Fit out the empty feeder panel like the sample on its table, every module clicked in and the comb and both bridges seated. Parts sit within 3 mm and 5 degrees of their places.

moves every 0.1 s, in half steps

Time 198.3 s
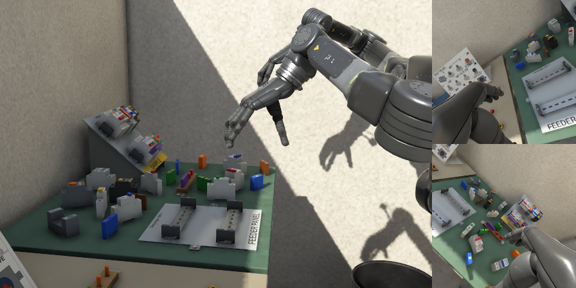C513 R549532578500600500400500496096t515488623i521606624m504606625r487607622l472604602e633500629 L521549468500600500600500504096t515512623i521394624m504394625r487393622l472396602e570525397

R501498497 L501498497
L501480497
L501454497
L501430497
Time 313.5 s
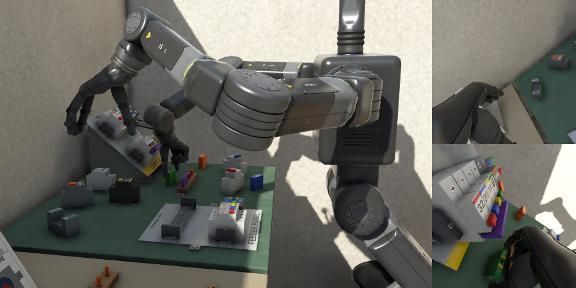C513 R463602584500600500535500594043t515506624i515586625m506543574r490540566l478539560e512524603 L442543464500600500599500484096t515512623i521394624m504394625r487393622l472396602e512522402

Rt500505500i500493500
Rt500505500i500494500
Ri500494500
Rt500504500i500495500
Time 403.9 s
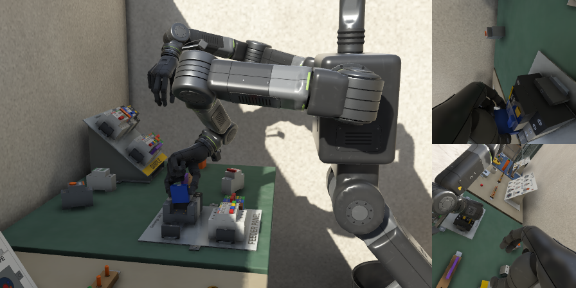C513 R461543577500600500466500406052t515513624i524580626m506580625r490540566l479539560e535509633 L476594510497566425600499495026t504483623i517430625m506455563r490457556l478458551e489518480

L496500502
L500500500501500508500e500514500
L506506498503500518500e500522504
L507508497503500518500
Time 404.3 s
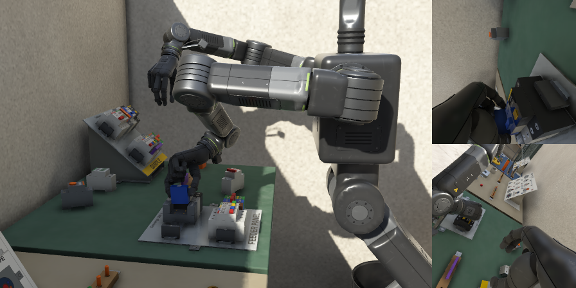C513 R461543577500600500466500406052t515513624i524580626m506580625r490540566l479539560e535508633 L476595510492567426600507495026t503483623i517430625m506455563r490457556l478458551e489520481

L507508497501500513500e499524503
L504506498501500506500
L503506497
L504504498
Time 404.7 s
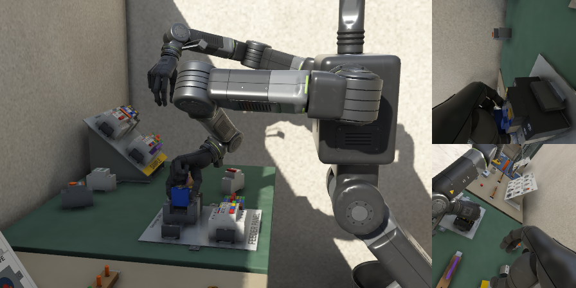C513 R461543577500600500466500406052t515513624i524580626m506580625r490540566l479539560e535509633 L476596510489567426599511495025t503483623i517430625m506455563r490457556l478458551e489523481

L504504498e499516498
L501504497e499516492
hold
hold
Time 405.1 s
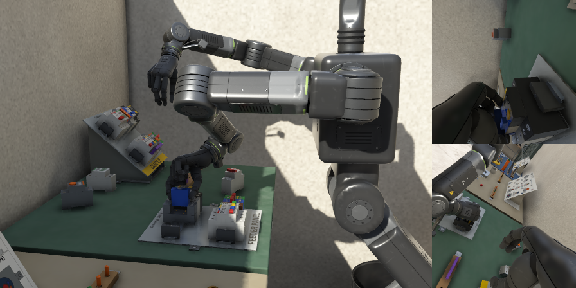C513 R461542577500600500466500406052t515513624i524580626m506580625r490540566l479539560e535508633 L476597511489567426599511495025t502482623i517430625m506455563r490457556l478458551e489525480

hold
L503502497
R501498497 Lt503493500i500507499
L503498497t501500500i500501500
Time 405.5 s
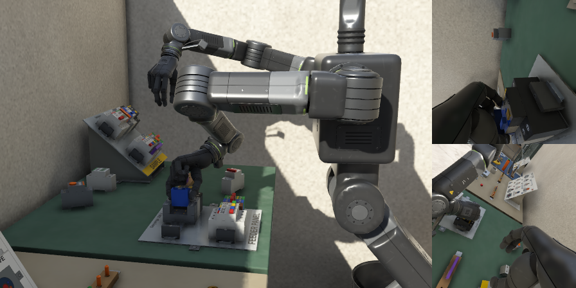C513 R461543577500600500466500406052t515513624i524580626m506580625r490540566l479539560e535508633 L476597511489566426599511495026t501482623i517429625m506455563r490457556l478458551e489525480

L503498497502500499500t500501500i500499500
L502496495t500502500i500499500
L501496497t500502500i500499500
L501494497t500503500i500498500
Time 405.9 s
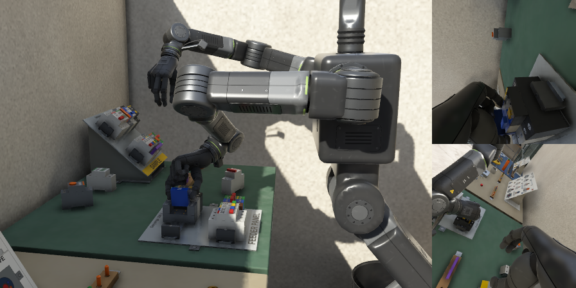C513 R461543577500600500466500406052t515513624i524580626m506580625r490540566l479539560e535508633 L476596510489567427599511495029t501485623i517427626m506455563r490457556l478458551e489525480

L503490497506502499500t505507501i500490500m500501504r500500503l500501503
L501484493521504498500t509505501i499491500m500502507r500501504
L502476490531506496500t511503501m500502507r500503505l501502506
L503470488533506495500t508500501i499498500m500500506r500502505l500501504
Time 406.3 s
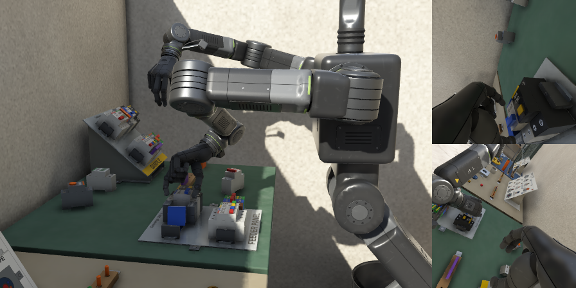C513 R461543577500600500466500406052t515513624i524580626m506580625r490540566l479539560e535508633 L477593510488578438599509493038t511490624i516418626m506457570r490459561l479460555e488522472

L506468489533506495500m500500505r500500504l500500503
L506468489532506493500t502499500r500499503l500500502e500464433
L506466489532506493500m500500502r500500502e504460433
L505468487532506493500t501500500r500500502l501500501e507468425
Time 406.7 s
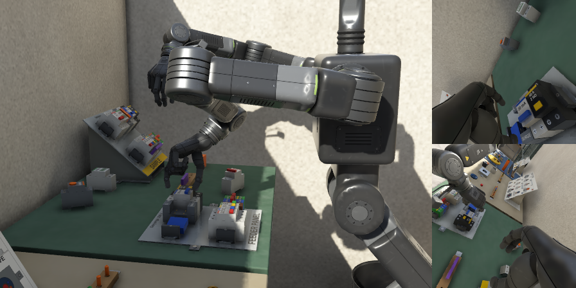C513 R461543577500600500466500406052t515513624i524580626m506580625r490540566l479539560e535509633 L478587509490590458599507491037t514489624i516417626m506457574r490459565l478461558e487515458

L510472487532506493500l501500501
L516478487534506492500r500500501
L522484486533506490500
L527490486531506491500
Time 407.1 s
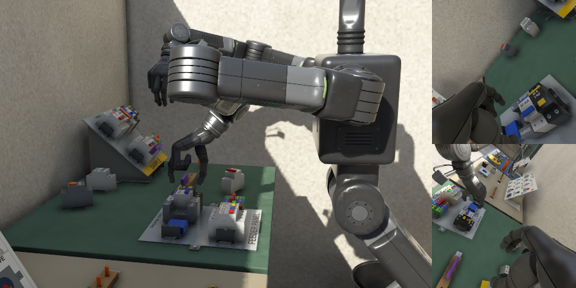C513 R461543577500600500466500406052t515513624i524580626m506580625r490540566l479539560e535509633 L481583507494598481599503487038t515490624i516417626m506457574r490459566l479461559e490513441

L528496488531506491500
L524500490531506491500
L517502493525504492500
hold
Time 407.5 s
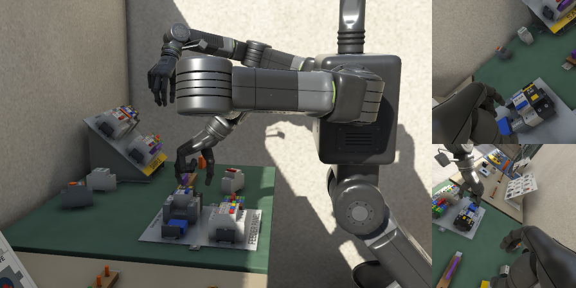C513 R461543577500600500466500406052t515513624i524580626m506580625r490540566l479539560e535509633 L485584506500600500599500484038t515490624i516417626m506457574r490459566l479461559e494517427

hold
hold
hold
hold
